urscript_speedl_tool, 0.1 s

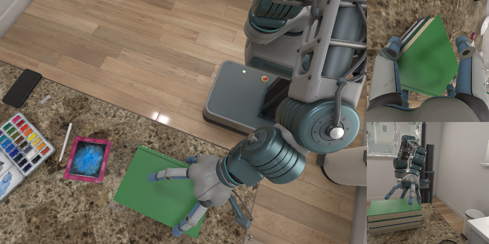R 4 490 -43, -52 81 -28, -84 -42 36, 160, tips 0 -90 159, 93 0 158, 0 93 158, -92 0 158. Camera 588, 0 96 28, 100 0 0

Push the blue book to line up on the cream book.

speedl(in_tool([-0.006, -0.004, -0.013, 0.00, 0.00, 0.00]), a=5)
rq_move(0)
set_thumb([0.000, -0.011, -0.012])
set_index([0.000, 0.000, 0.000])
set_middle([0.000, 0.000, 0.000])
set_ring([0.000, 0.000, 0.000])
